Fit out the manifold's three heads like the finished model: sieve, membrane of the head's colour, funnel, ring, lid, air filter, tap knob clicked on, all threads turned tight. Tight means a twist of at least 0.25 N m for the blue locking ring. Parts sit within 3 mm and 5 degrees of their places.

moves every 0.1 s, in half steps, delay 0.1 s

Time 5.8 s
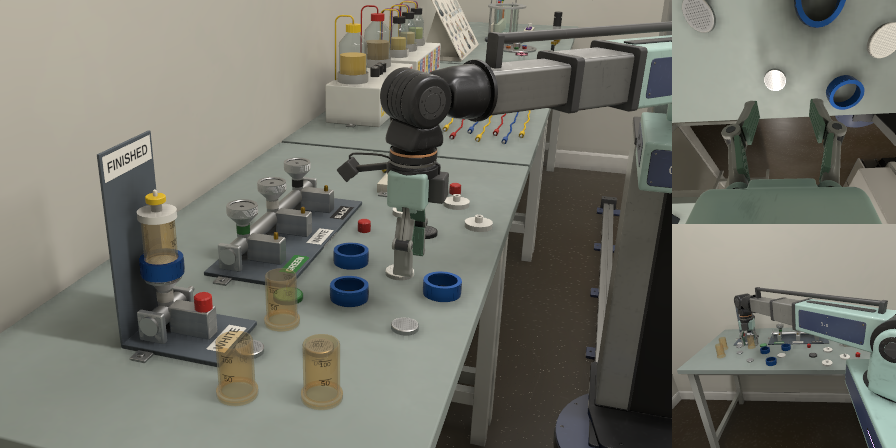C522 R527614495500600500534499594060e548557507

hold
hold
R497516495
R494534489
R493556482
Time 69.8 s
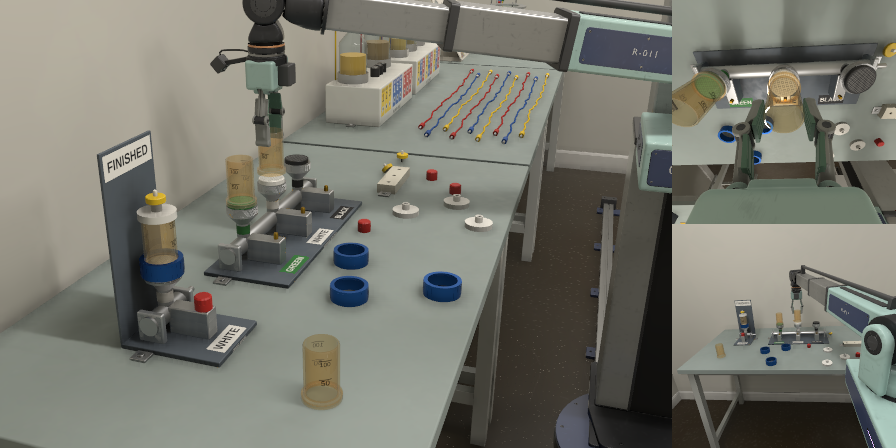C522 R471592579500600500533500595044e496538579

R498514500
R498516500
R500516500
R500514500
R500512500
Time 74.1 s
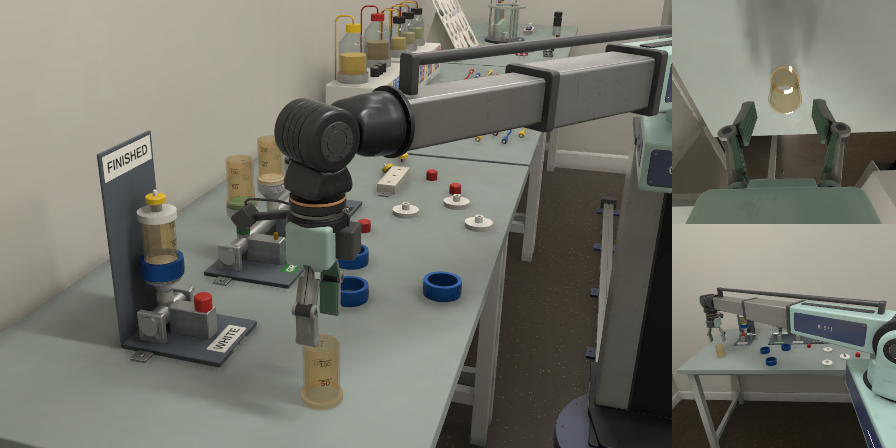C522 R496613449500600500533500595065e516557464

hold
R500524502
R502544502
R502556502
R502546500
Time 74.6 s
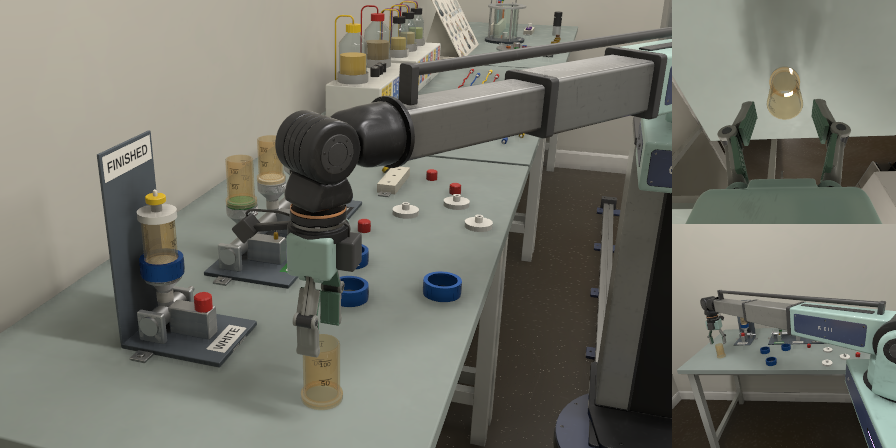C522 R496619449500600500533500595065e516562464

R502530500
hold
R500504500
hold
R498500500500500500474
hold
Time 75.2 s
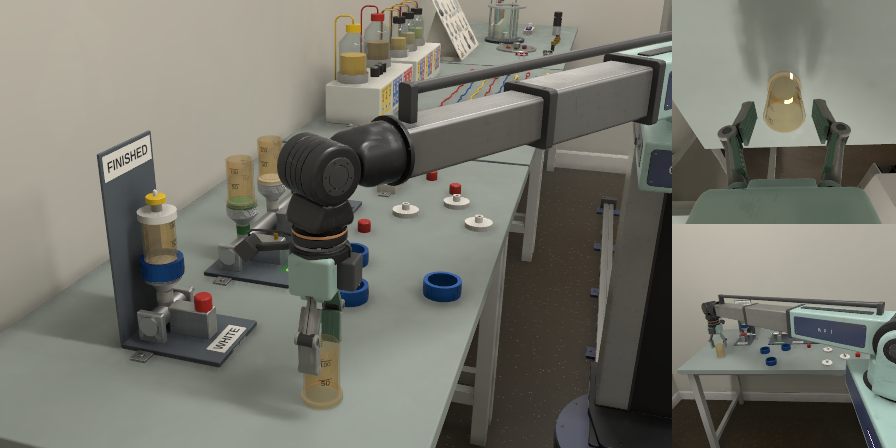C522 R496622449500600500533500595065e516565464

R500500500
hold
hold
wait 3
R499478504
R499454514
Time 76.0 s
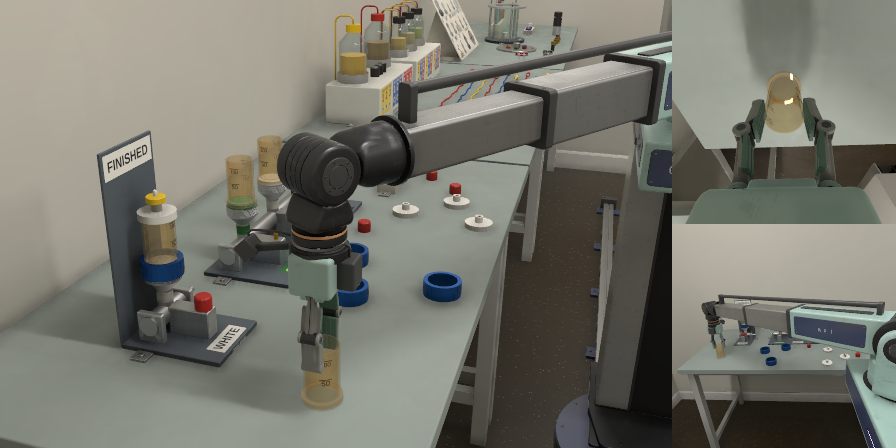C522 R496622449500600500533500595044e516565464

R499438547
R500438582
R500452610
R499462626
R500472633
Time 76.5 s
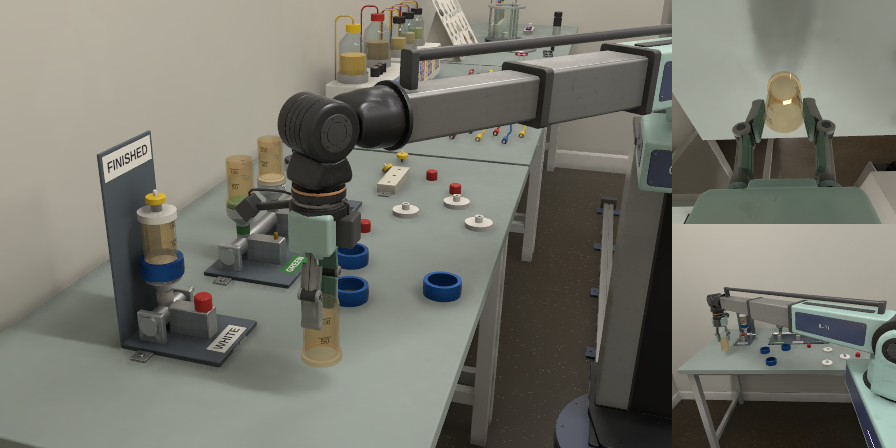C522 R496611463500600499533500595044e517555480

R499474636
R499474636
R499474635
R499476635
R499476635
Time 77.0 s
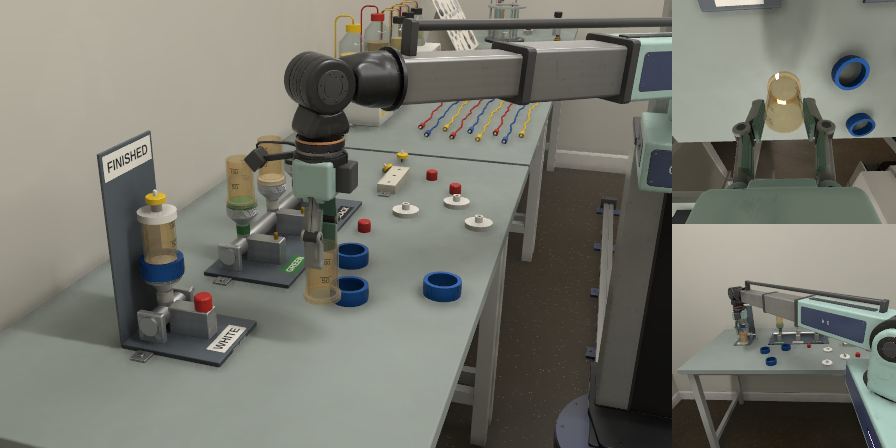C522 R496605492500600499533501595044e518550506

R499476636
R499476635
R499476635
R499474635
R499476635
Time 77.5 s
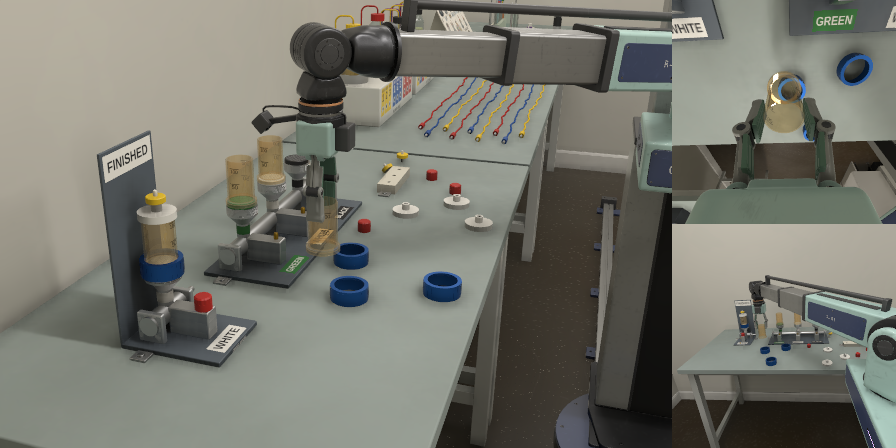C522 R496600520500600499533501595044e519545532

R499476636
R499476635
R497474636
R495474636
R491476635
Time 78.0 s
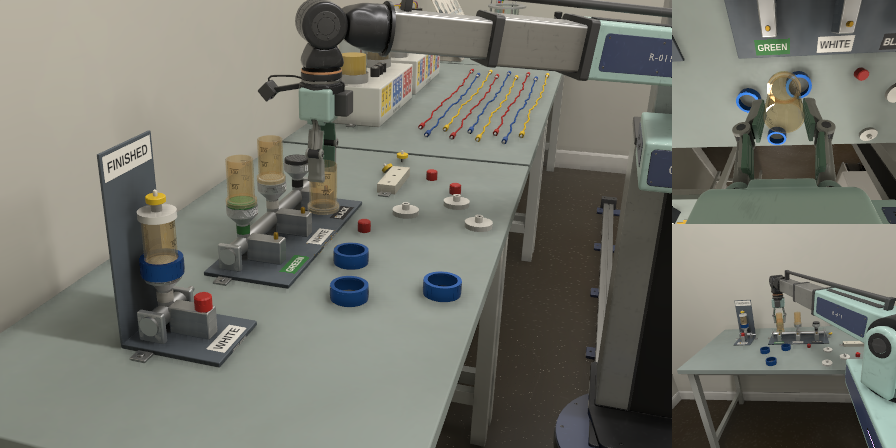C522 R495595549500600499533501595044e519541557

R485476634
R481476633
R473474631
R469476631
R464476629
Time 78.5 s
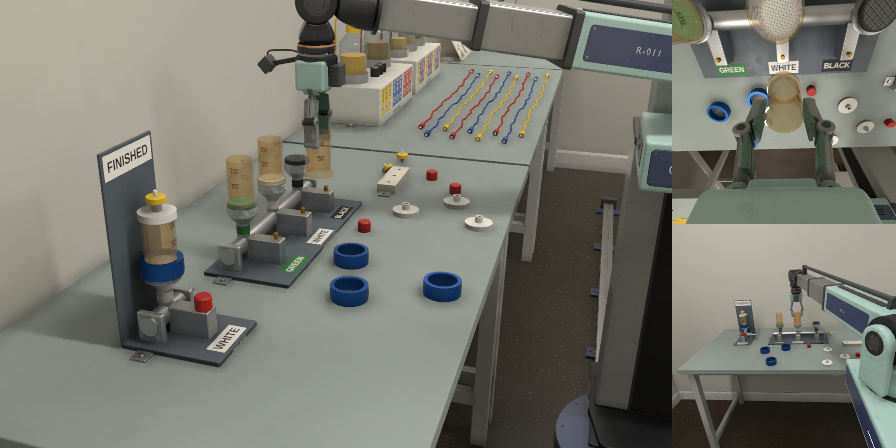C522 R492590577500600499533501595044e515536581

R460480629
R458488624
R460500616
R470520586
R481536551
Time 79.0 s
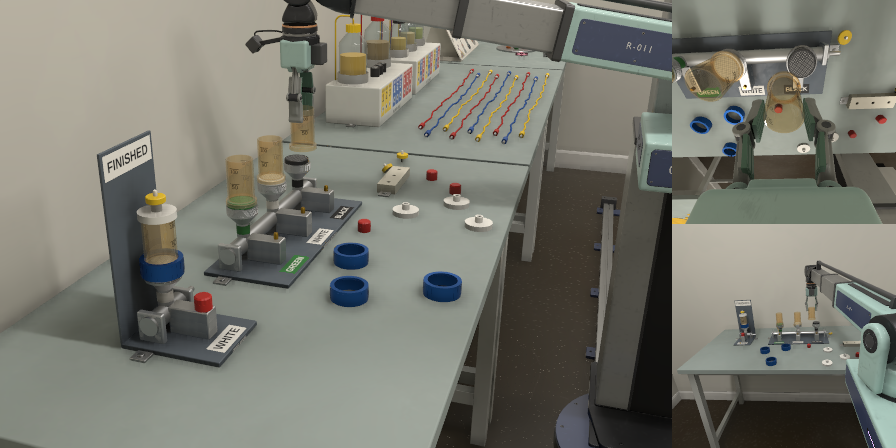C522 R483587604500600499533501595044e507535603

R491532523
R496518507
hold
hold
hold
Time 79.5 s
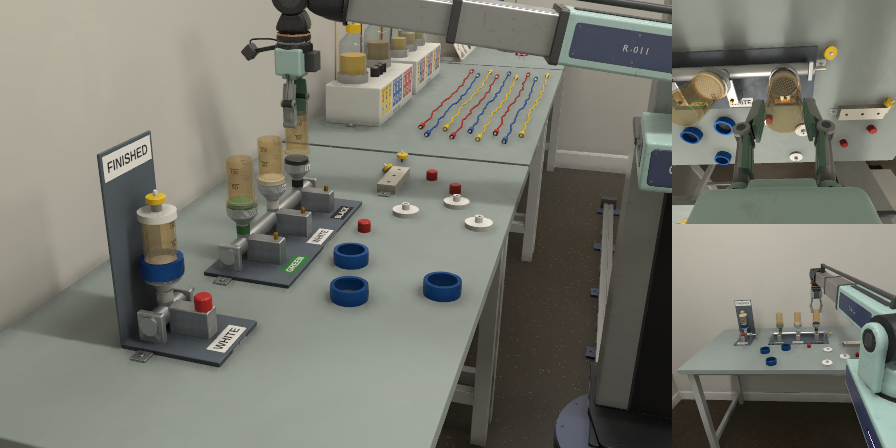C522 R481592608500600500533500595044e506538605

R500508500
R500514500
R500518500
R500516500
R500514500
R500512500
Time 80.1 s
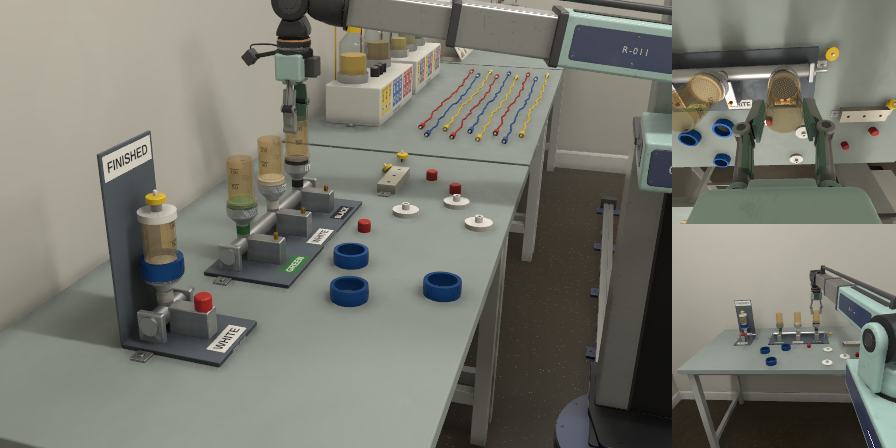C522 R481595608500600500533500595044e506541605

R500508500
hold
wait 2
R500502500500500500513
hold
R500500500
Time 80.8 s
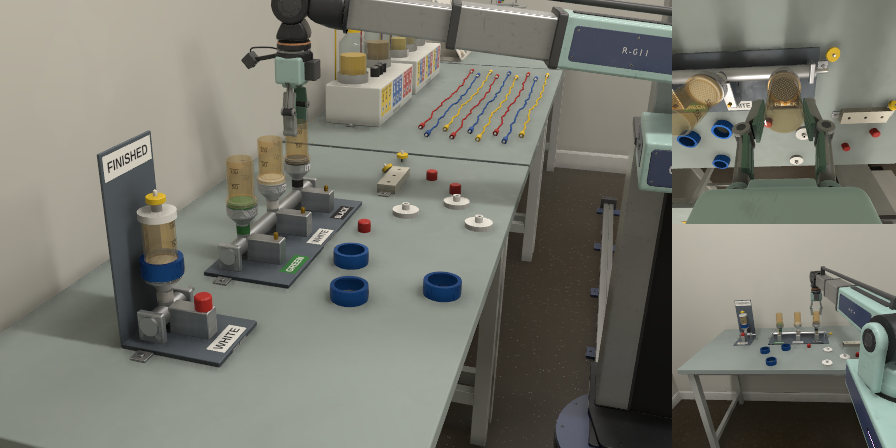C522 R481596608500600500533500595050e506542605

hold
hold
hold
R500478500
R501454496
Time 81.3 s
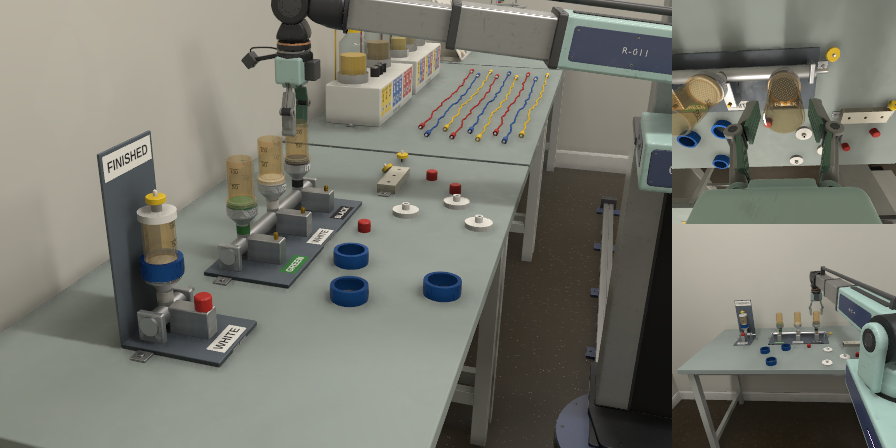C522 R481595608500600500533500595057e506541605

R502432480
R504428458
R508436420
R512452388
R516472373
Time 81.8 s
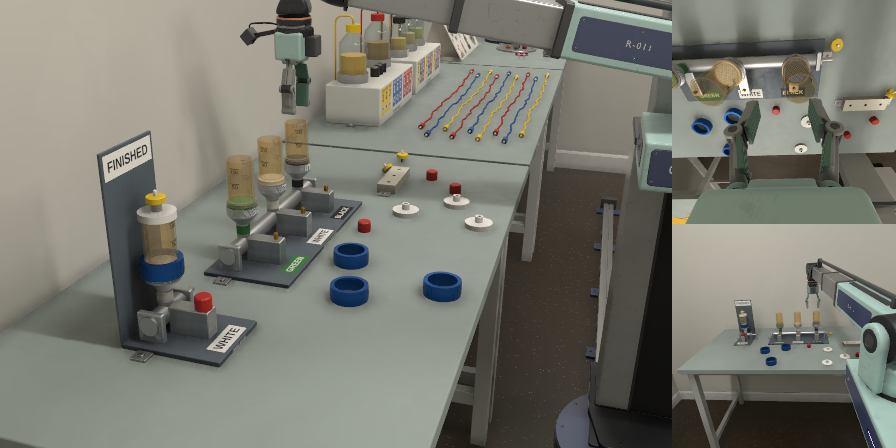C522 R483582597500600500533500595057e507530596

R515492375
R512512402
R507526434
R502526468
hold
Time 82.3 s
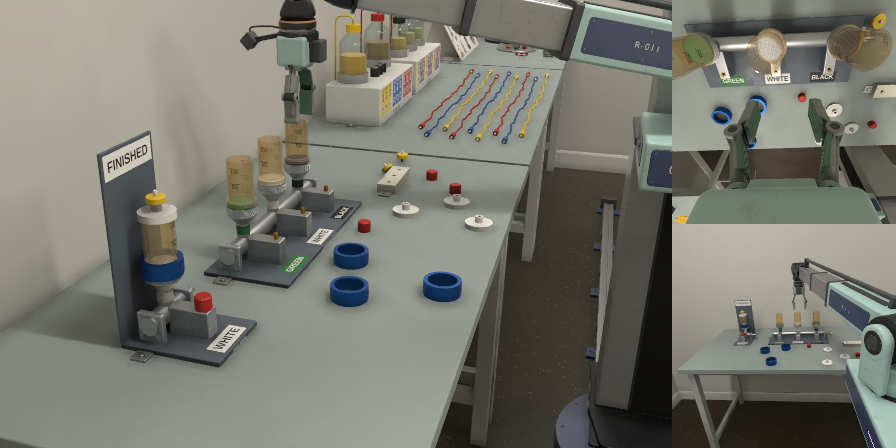C522 R485583578500600500533500595057e509531579

hold
hold
hold
B496500500
B485500500
B470500500
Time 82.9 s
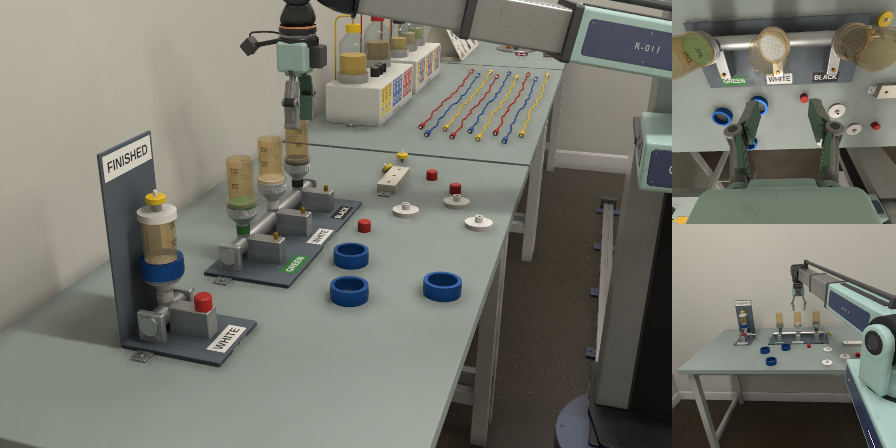C522 R485584579500600500533500595057e510532581

B457500500
R502498502 B447500500
B441501500
B441501500
B445500500
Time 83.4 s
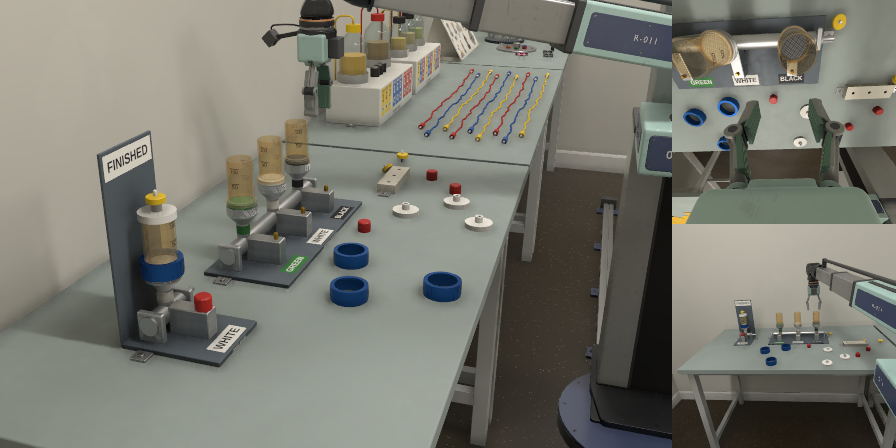C522 R495584606500600500533500595057e519532607

B454500500
B467500500
B483500500
hold
hold
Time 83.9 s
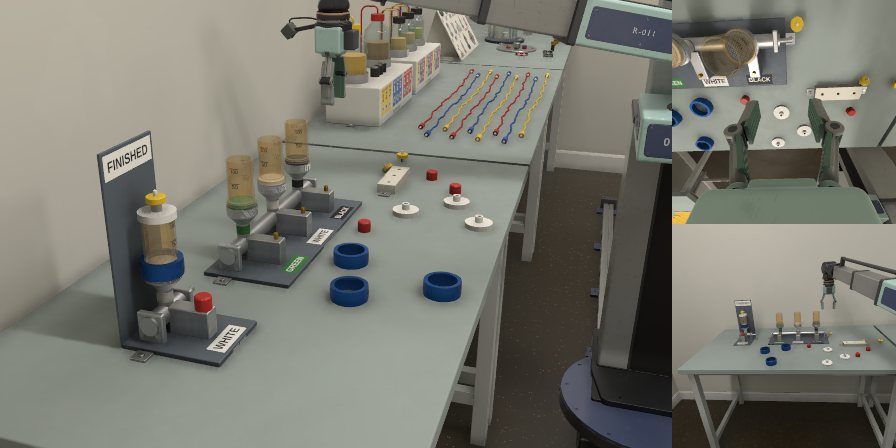C522 R500584620500600499533500595057e524532621

hold
hold
hold
R502510478500488500522
R506524452500474500500
R509542416500446500500
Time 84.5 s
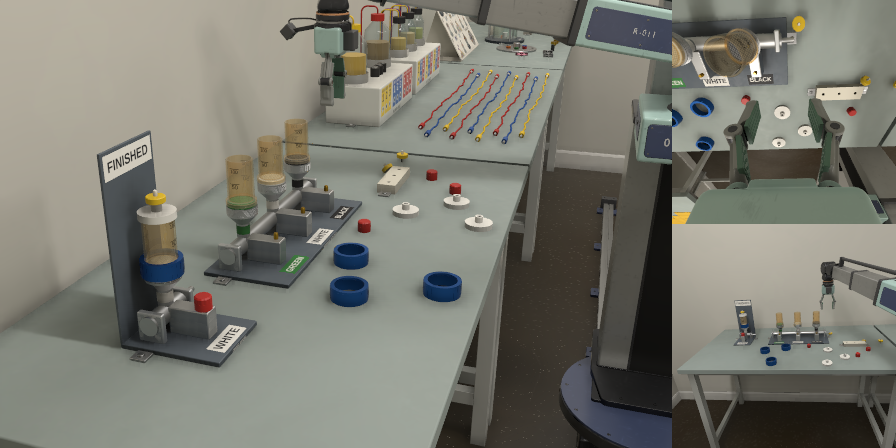C522 R500585618500600500530500596059e524533618

R512554390500422500500
R513562374500398500500
R515566368500384500500
R514564370500376500500
R513562374498372500500
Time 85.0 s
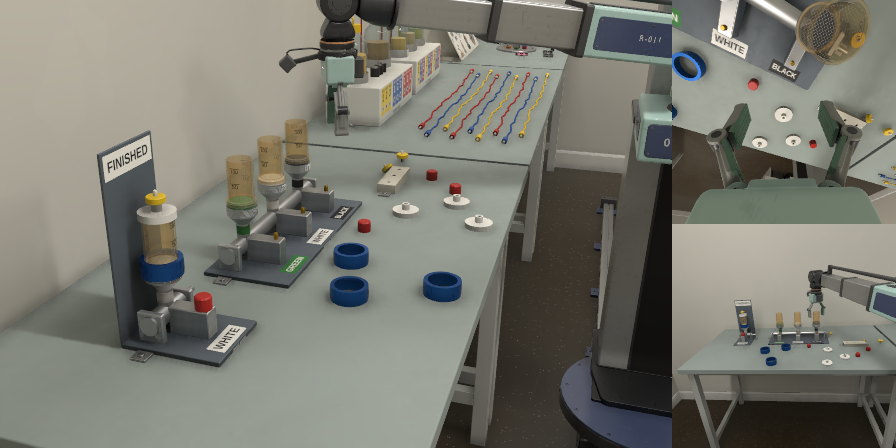C522 R502597594500600500466500594079e527544596

R513560378498372500500
R513560378498372500500
R513562374498372502500
R514566370500372502500
R513572374500382500500
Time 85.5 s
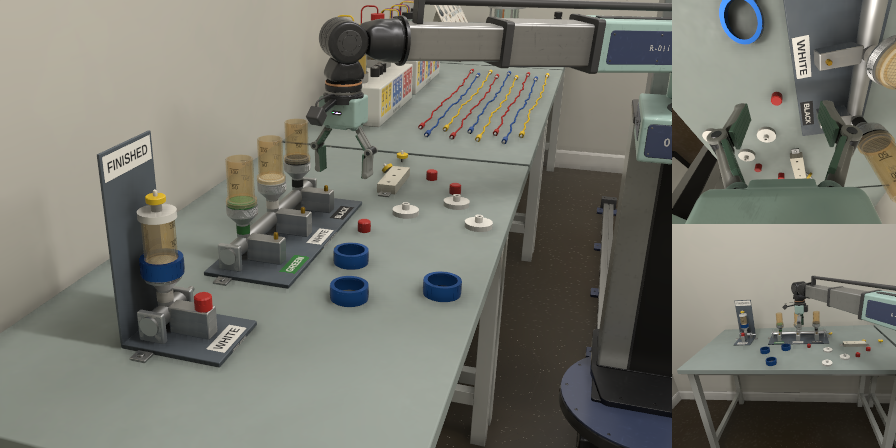C522 R505610568500600500404500528079e529555573

R513576384500398500500
R509574414498424500500
R507564446498448500500
R503540474
R502520490500488500500
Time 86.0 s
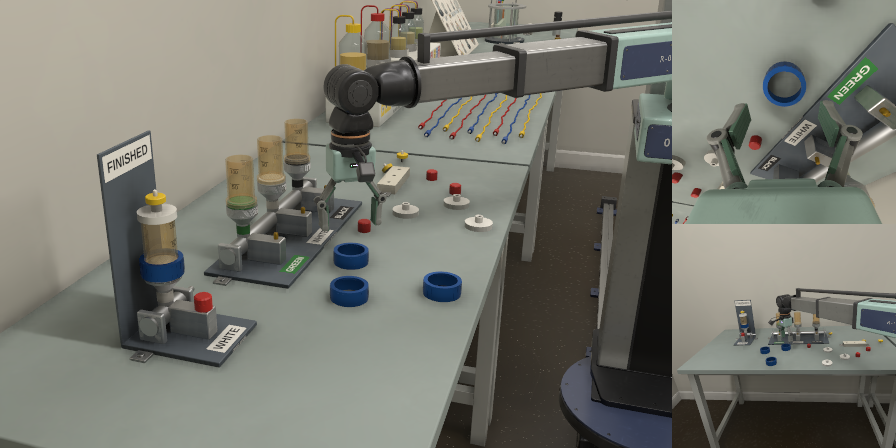C522 R507625549500600500406500467079e530568558

hold
hold
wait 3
R498500500
R498500498
hold
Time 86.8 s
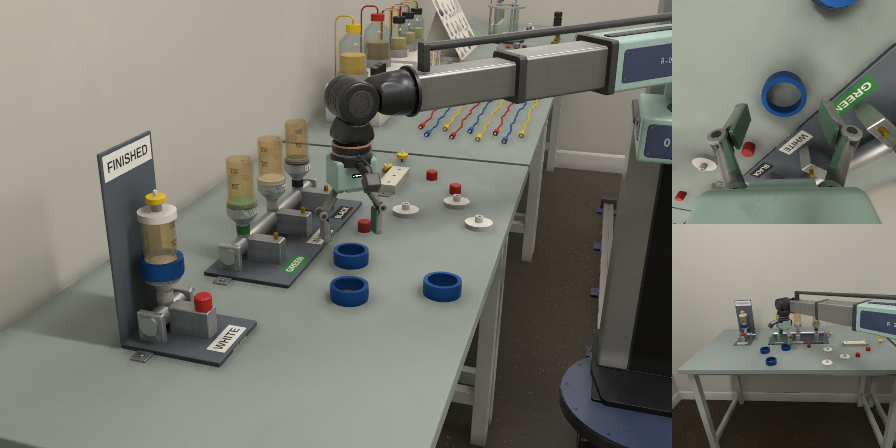C522 R507626548500600500407500464079e530568558

hold
hold
R500520500
R500540500
R500548500
R500542498
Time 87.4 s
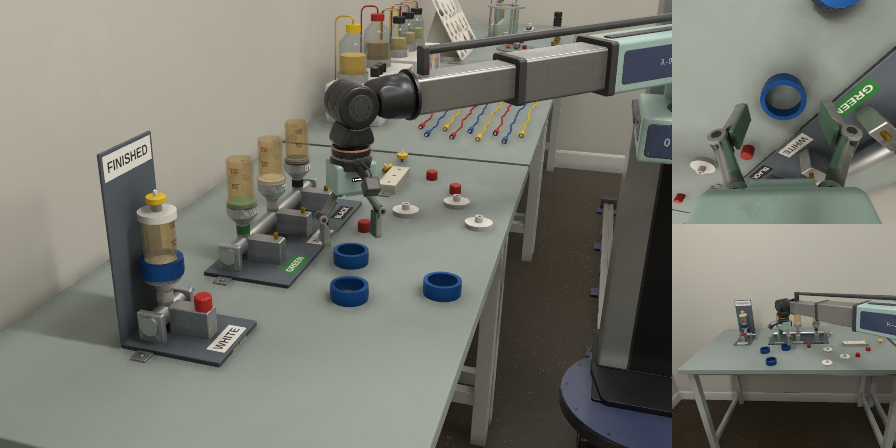C522 R507630548500600500407500464079e530573557

R502526500
R502514500
R500504500
hold
R500500500500500500475
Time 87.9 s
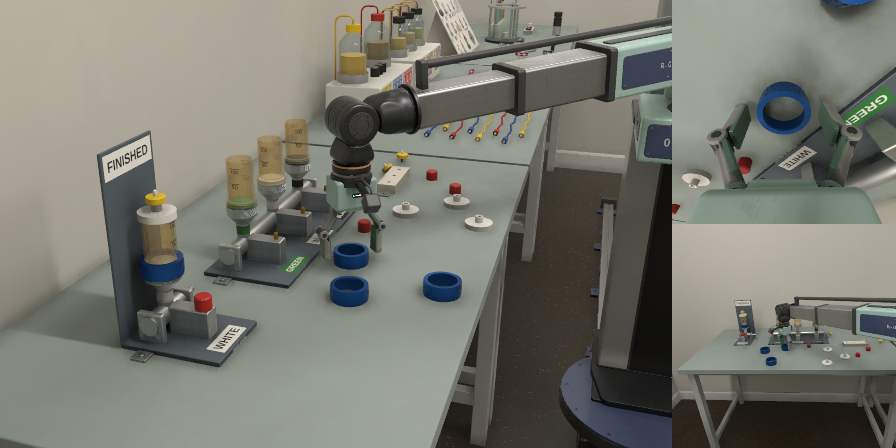C522 R507635547500600500407500464079e530576557

R500500500
hold
hold
hold
hold
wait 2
